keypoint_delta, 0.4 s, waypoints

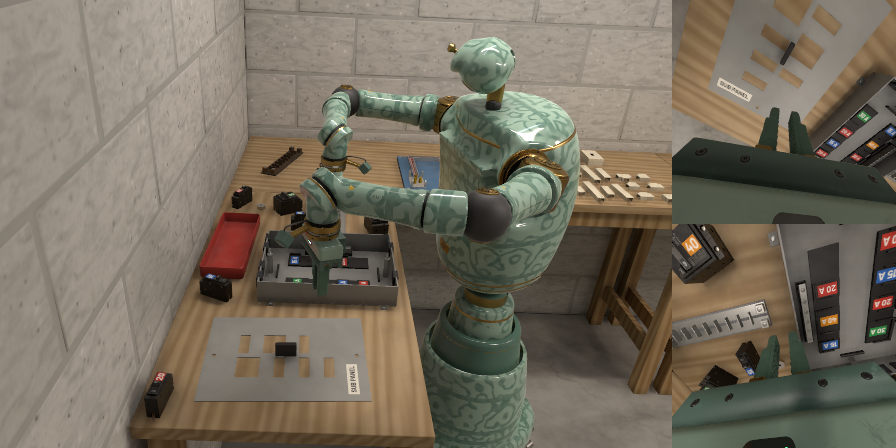R 17 685 1368, -1 100 -1, -1 -1 -100, 15. L -5 649 948, 0 100 -1, -36 1 93, 15. Base. Camera 1661, 2 47 88, 100 -4 0

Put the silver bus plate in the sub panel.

R510500654502500500502500500 L500500501500499499500499499 B500500500
